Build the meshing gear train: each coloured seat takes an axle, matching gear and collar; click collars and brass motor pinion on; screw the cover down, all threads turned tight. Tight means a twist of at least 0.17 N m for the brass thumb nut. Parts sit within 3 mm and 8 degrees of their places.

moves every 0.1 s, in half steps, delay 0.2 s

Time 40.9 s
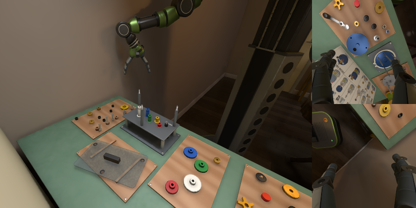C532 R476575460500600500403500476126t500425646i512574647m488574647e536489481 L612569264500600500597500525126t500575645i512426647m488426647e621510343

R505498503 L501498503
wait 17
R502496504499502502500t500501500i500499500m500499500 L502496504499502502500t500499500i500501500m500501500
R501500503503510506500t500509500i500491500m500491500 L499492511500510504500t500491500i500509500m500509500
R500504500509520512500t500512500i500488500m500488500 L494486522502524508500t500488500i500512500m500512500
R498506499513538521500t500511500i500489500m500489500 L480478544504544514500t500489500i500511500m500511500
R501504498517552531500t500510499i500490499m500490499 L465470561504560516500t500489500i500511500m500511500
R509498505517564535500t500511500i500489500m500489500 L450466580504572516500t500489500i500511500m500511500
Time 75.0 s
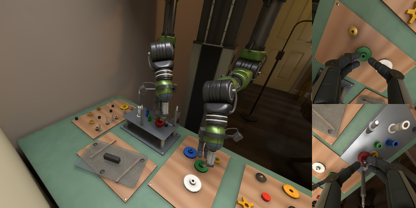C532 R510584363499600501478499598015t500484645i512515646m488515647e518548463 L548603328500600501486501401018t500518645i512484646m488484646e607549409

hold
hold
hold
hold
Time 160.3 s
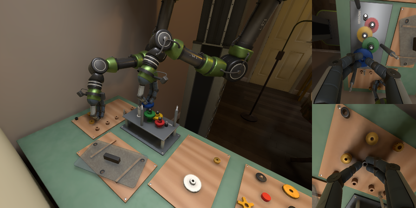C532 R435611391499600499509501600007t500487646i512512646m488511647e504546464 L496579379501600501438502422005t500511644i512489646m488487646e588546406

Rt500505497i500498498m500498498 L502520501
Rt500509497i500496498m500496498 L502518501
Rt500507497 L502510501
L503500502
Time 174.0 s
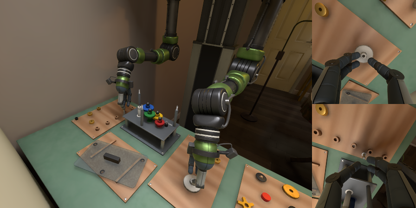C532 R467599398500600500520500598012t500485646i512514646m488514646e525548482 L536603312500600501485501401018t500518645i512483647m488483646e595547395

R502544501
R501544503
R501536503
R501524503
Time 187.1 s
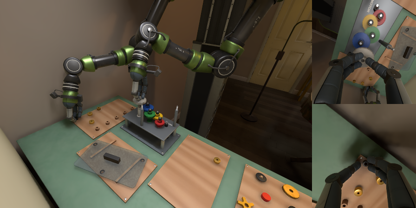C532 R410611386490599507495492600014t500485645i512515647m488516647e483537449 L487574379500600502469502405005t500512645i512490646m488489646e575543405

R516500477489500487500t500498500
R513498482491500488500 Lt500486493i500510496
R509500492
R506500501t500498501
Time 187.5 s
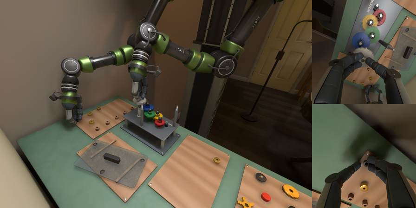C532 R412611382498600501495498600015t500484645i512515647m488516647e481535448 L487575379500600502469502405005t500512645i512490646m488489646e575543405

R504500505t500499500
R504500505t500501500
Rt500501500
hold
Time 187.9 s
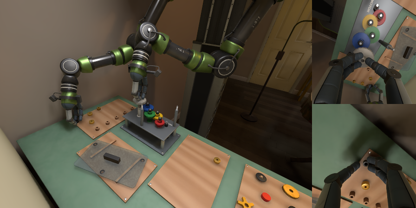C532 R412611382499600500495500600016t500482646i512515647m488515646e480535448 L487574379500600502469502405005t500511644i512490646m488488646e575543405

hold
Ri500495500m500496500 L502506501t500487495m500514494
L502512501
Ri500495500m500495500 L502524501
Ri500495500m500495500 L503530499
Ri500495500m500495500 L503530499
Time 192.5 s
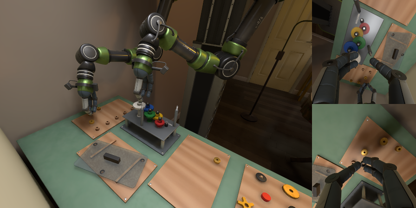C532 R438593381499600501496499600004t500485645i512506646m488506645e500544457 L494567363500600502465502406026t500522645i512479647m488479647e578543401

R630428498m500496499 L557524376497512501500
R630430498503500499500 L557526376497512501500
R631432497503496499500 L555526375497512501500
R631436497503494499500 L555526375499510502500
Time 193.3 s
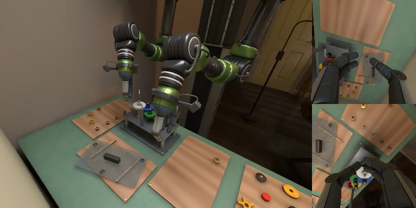C532 R479572380498600504492496600004t500485645i512506646m488505646e515548467 L511575323500600501454501411026t500522645i512479647m488479647e584544390

R534512501501496498500t500502500i500496499m500498499 L520508461
L508502482
Ri500496498
Rt500504499i500496498
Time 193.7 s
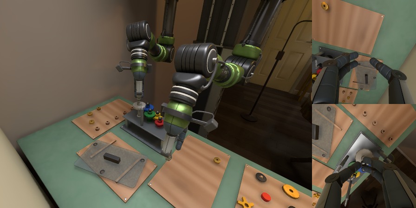C532 R487573379499600505489495599004t500484645i512506646m488505646e517548469 L516577313499600500454500411026t500522645i512479647m488479647e584543387

hold
hold
hold
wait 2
R501500503 L501500503
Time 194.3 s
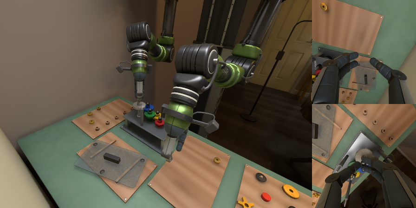C532 R487573379499600505489495599004t500484646i512505646m488505646e517548469 L516578313500600500454500411026t500522645i512479647m488479647e584543387

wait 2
R501504505497500505500 L501498503
R501508510495500509500
R501512510
R501512505
R501514503
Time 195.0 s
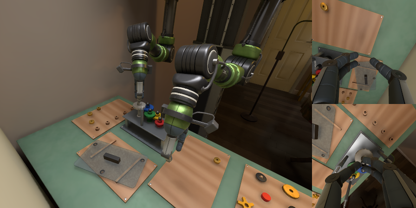C532 R487574380496600503489496599004t500484646i512505646m488505646e518548471 L516578313500600500454500411026t500522645i512479647m488479647e584543387

R502514501
R502512501
R501510503
R501506503
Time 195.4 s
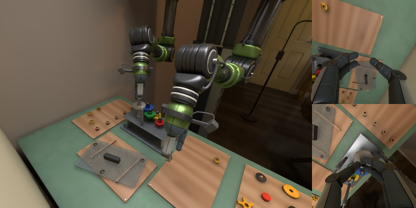C532 R487576380495600503489497599004t500484646i512506646m488505646e518548472 L516578314500600500454500411026t500522645i512479647m488479647e584543387

hold
hold
hold
Rt500502499i500498499
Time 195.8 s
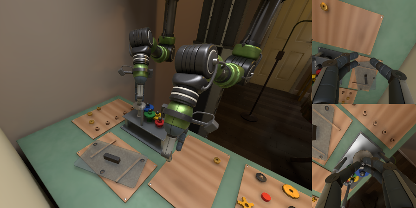C532 R487578381495600503489497599004t500484646i512506646m488505646e518549473 L516578313500600500454500411026t500522645i512479647m488479647e584543387

Rt500499500i500499500m500499500
Rt500498500i500501500m500502500
Rt500497500i500503500m500503500
Ri500503500m500504500
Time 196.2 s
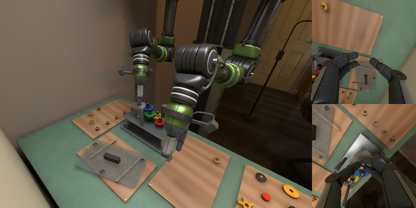C532 R487578381495600503489497599006t500483646i512506646m488505646e518549473 L516578313500600500454500411026t500522645i512479647m488479647e584543387

Ri500503500
Rt500502500i500504500m500504500
Rt500503500i500506500m500505501
Rm500505501
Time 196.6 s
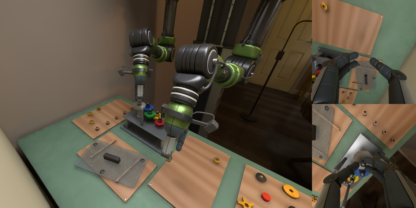C532 R487578381495600503489497599011t500481646i512509646m488509646e518549473 L516578313500600500454500411026t500522645i512479647m488479647e584543387

hold
R502494501
R502486501
R502480501498500499500t500501500
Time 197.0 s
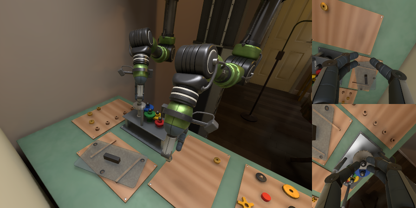C532 R487578380495600503489497599014t500483646i512514646m488514646e518549473 L516578313500600500454500411026t500522645i512479647m488479647e584543387

R503478502498500496500
R507480504496500495500m500501500
R510486503495500493500
hold
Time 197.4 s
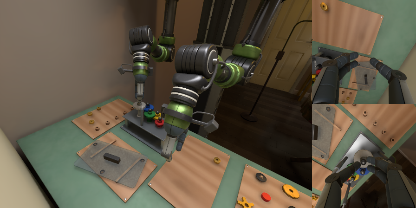C532 R487575380496600502489498599013t500484646i512515646m488514646e518548472 L516578313500600500454500411026t500522645i512479647m488479647e584543387

hold
R503498502499500497500
hold
hold
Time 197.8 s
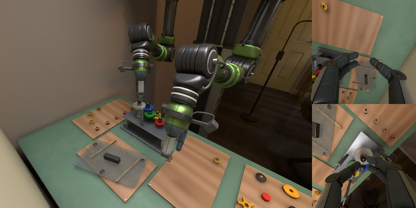C532 R488574381499600500489500599014t500484646i512515646m488515647e518549473 L516578313500600500454500411026t500522645i512479647m488479647e584543387

hold
R499500502t500506500i500496501m500495500
R499502502500498500500
Rt500506500i500496500m500495500
R502504501t500506500i500494500m500495500
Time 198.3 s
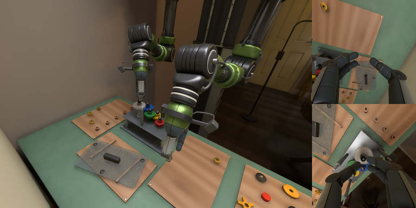C532 R488574381500600500489500599012t500485646i512514646m488514647e518549473 L516578313500600500454500411026t500522645i512479647m488479647e584543387

R502504501t500505500i500494500m500495500
R502506501i500494500m500495500
R501510503t500503499i500498499m500498499
R501514503t500506497i500496498m500496498
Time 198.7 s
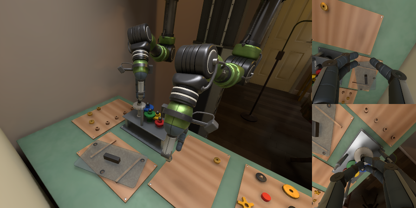C532 R488575381500600500488500599000t500493646i512507647m488507647e518549473 L515578313500600500454500411026t500522645i512479647m488479647e584543387

R501520505t500507497i500496498m500496498
R500526507i500495498m500495498
R501534510i500497499m500496499
R501540510
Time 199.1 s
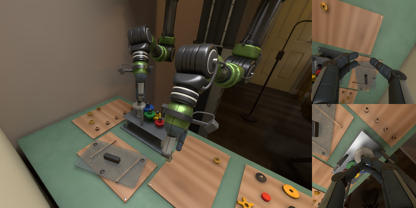C532 R488576380500600500488500599000t500497644i512504646m488505646e519548473 L516577313500600500454500411026t500522645i512479647m488479647e584543387

R500530507
R500516507
R501502505504500498500
R502492504
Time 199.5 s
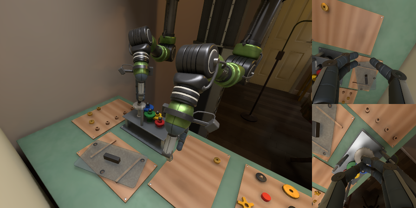C532 R488576380499600498488502599000t500497644i512505645m488505646e519548474 L516578314499600500454500411026t500522645i512479647m488479647e584543387

R502490504
hold
hold
Ri500496498m500496498
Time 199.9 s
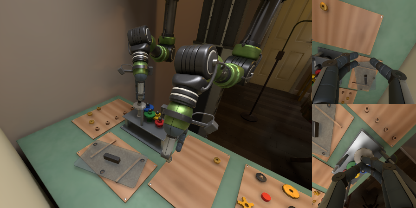C532 R488576380500600500488500599000t500497645i512505646m488505646e518549473 L515578313500600500454500411026t500522645i512479647m488479647e584543387

hold
hold
Rt500505498
R498492503t500503498i500497499m500497499
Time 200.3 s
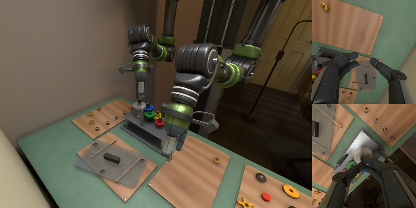C532 R488575381500600500488500599000t500497645i512505646m488505646e518549473 L516577314500600500454500411026t500522645i512479647m488479647e584543387

R494480506500502500500t500496500i500503500m500503500
R475478516499506502500t500489501i500509501m500509501
R445486528501512503500t500487501i500511501m500511501
R415504544501518505500
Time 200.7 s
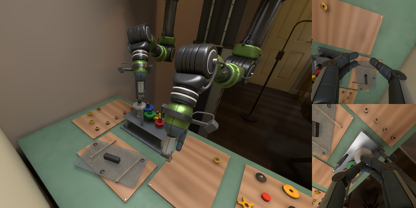C532 R488574381500600500488500599000t500496644i512505646m488505646e518549473 L515578313500600500454500411026t500522645i512479647m488479647e584543387

R393524554501522505500
R385542561503522506500
R381556563504520509500
R384566562504516509500
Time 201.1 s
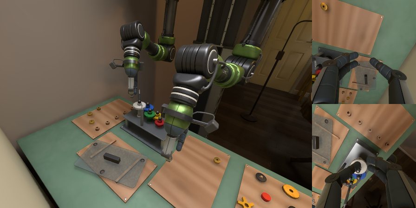C532 R474575387498600500498500600015t500483645i512516647m488516647e518549474 L516578313500600500454500411026t500522645i512479647m488479647e584543387

R387574560504514509500
R389580556504514509500
R392582556506514510500
R393582554507514508500
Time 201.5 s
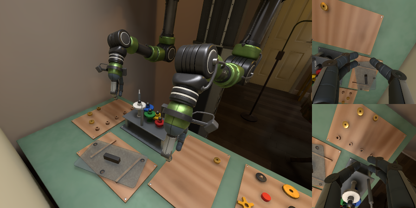C532 R455585397494600503508498600016t500483645i512516647m488516647e517549474 L515578313500600500454500411026t500522645i512479647m488479647e584543387

R395580555505514507500
R405570549503512506500
R423554541503510506500
R447534528502508504500
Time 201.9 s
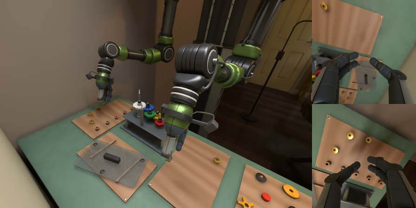C532 R437599406491599506516495599016t500483645i512516647m488516647e513548472 L515578313500600500454500411026t500522645i512479647m488479647e584543387

hold
R492506507
hold
hold
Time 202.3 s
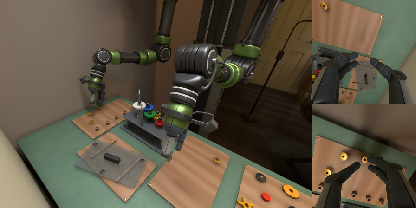C532 R429605410490599508520494598016t500483645i512516647m488516647e510548470 L515578314500600500454500411026t500522645i512479647m488479647e584543387

hold
R502504501501500503500
R502512501
R502522501
R502528501
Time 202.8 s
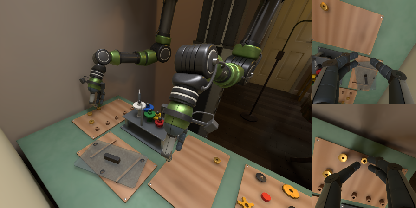C532 R428605410489599508520494598016t500483645i512516647m488516647e511548471 L515578314500600500454500411026t500522645i512479647m488479647e584543387

R502526501
R502520501
R502512492498500496500
R502504485493500492500
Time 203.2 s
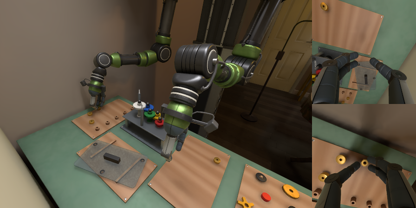C532 R428609410488599509520494598016t500483645i512516647m488516647e511548471 L515578314500600500454500411026t500522645i512479647m488479647e584543387

R505500480491500488500
R504498481487500486500
R505498482489500487500
R505498487491500488500
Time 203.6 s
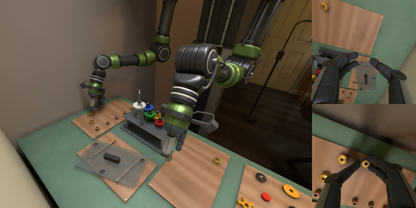C532 R429611408492599506520496598016t500483645i512516647m488516647e509548470 L515578314500600500454500411026t500522645i512479647m488479647e584543387

R506500494
R505502503
hold
hold
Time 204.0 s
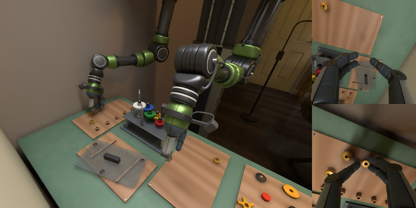C532 R429611406499600501520499598016t500483645i512516647m488516647e507547468 L515578314500600500454500411026t500522645i512479647m488479647e584543387

hold
hold
Rt500504500i500495500m500495500
Rt500505500i500494500m500494500
Rt500505500i500494500m500494500
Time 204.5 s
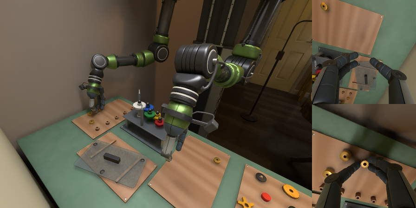C532 R430611406499600500520500598016t500483645i512516647m488516647e507547469 L515578314500600500454500411026t500522645i512479647m488479647e584543387

Rt500501500i500499499m500493499
Rt500502499i500497499m500497499
Rt500506498i500495498m500496498
Rt500508497i500494498m500496498
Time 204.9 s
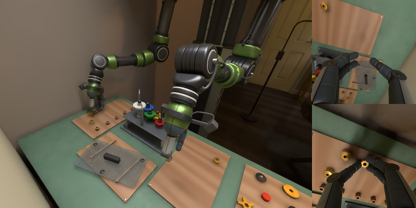C532 R430611406499600500520500598009t500486646i512512647m488511648e507547469 L515578314500600500454500411026t500522645i512479647m488479647e584543387

hold
Ri500494498m500495498
hold
hold
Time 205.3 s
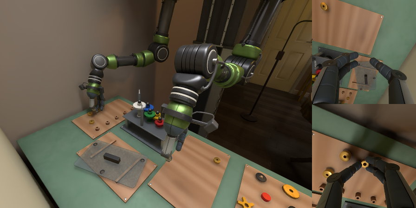C532 R430611406499600500520500598007t500487645i512512647m488511647e507547469 L515578313500600500454500411026t500522645i512479647m488479647e584543387

R504480500
R508462498
R525434489
R546414480500498500500
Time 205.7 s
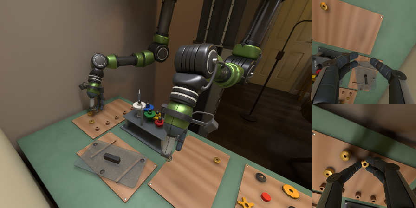C532 R430609406499600500520500598007t500487645i512512647m488511647e507547469 L515578313500600500454500411026t500522645i512479647m488479647e584543387

R569404468500494500500
R585406461501492498500
R598414454501490498500t500508497i500493498m500494498
R605420449501488498500i500492497m500493497
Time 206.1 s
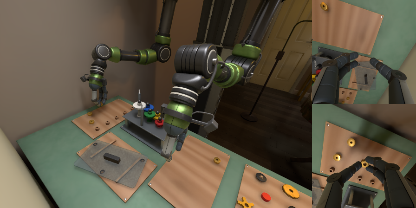C532 R439595402499600501518500598007t500487645i512512647m488511647e512548470 L515578314500600500454500411026t500522645i512479647m488479647e584543387

R610428448501486498500t500509496
R614434445501486498500
R617442445503486499500
R618446443503484499500t500508497
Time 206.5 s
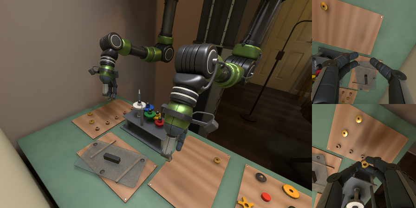C532 R454584394499600501511499599006t500488645i512512647m488510647e515548471 L515578313500600500454500411026t500522645i512479647m488479647e584543387

R621452442501484498500t500507498i500493498m500494498
R621456442501484498500t500506498i500494498m500495498
R623464442501484498500t500507497i500493497m500494497
R626470441501482498500t500508497i500492497
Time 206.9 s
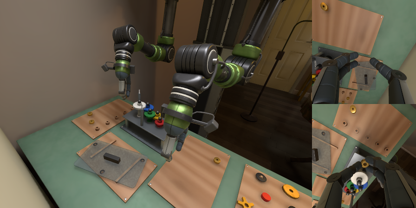C532 R475575384499600503502497600007t500487645i512512647m488510647e516548470 L515578313500600500454500411026t500522645i512479647m488479647e584543387

R627480439501482498500i500493497m500494498
R627490439500482500500t500506498i500494498m500495499
R626508441500482500500
R621526442500482500500m500495498
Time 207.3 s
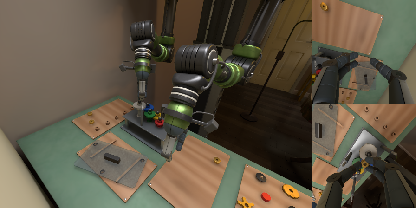C532 R495571374499600504492496600007t500487645i512511647m488510647e517548466 L515578313500600500454500411026t500522645i512479647m488479647e584543387

R606552452501486498500
R584572463501490498500t500508497i500493497m500494497
R555574476m500493497
R530566487t500509496i500492497
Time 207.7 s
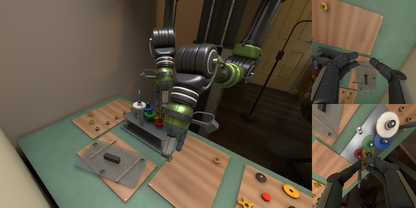C532 R513578365498600504484495599007t500487645i512512647m488510647e519547462 L516578313500600500454500411026t500522645i512479647m488479647e584543387

R514542496498502499500
Rt500507497i500493497m500495498
Rt500506498i500494498
hold
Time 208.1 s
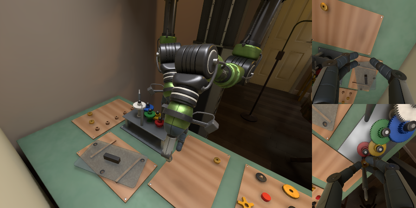C532 R517587363499600504483496599006t500487645i512511647m488510647e519548463 L516578313500600500454500411026t500522645i512479647m488479647e584543387

hold
R499504502
R498508503497500501500
R498512503
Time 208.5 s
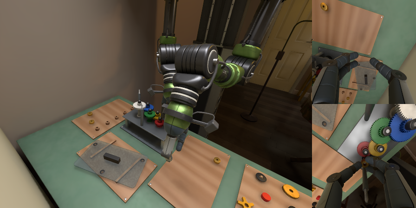C532 R517587363499600504484496599007t500487645i512512647m488510647e519548463 L516578313500600500454500411026t500522645i512479647m488479647e584543387

R500514504
R501514503
R501512503
hold
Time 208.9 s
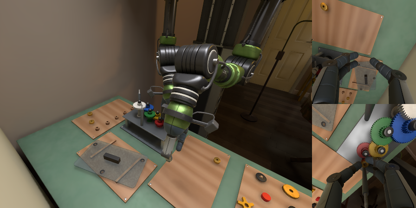C532 R517589363499600503484497599007t500487645i512512647m488510647e519548464 L516578313500600500454500411026t500522645i512479647m488479647e584543387

hold
hold
Rt500505498i500495498m500497499
Rt500502500i500498500m500499500
